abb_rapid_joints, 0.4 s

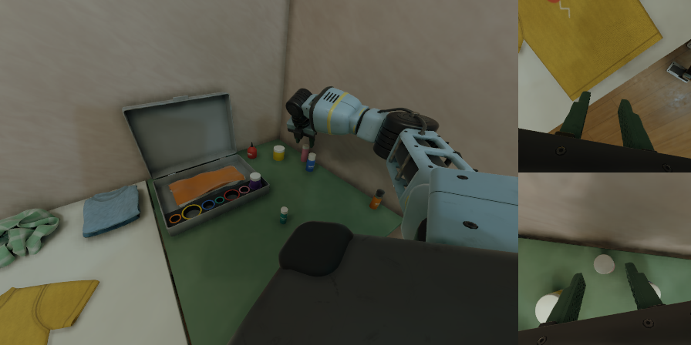R joints 109 80 -77 71 60 -86 82, 460 -752 882, 0 -47 -88, -100 0 0, 53. L joints 131 70 -85 132 91 -92 -9, 424 296 947, 21 -1 -98, -92 -34 -19, 37. Torso joints 346. Base. Head -53 37. Camera 186 -69 1261, 48 -64 -60, -80 -60 0
T_ROB_R: MoveAbsJ [109.1,79.8,-76.9,70.6,60.0,-85.8,81.7], vmax, fine, tool0;
T_ROB_R: g_MoveTo 52.5;
T_ROB_L: MoveAbsJ [130.6,69.8,-85.4,131.6,90.9,-91.7,-8.6], vmax, fine, tool0;
T_ROB_L: g_MoveTo 37.1;
Set_torso [346.1];
Set_base [0.0,0.0,0.0];
Set_head [-53.1,37.1];

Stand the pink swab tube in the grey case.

T_ROB_R: MoveAbsJ [104.1,78.5,-78.0,65.9,61.1,-78.6,81.0], vmax, fine, tool0;
Set_head [-53.0,37.1];
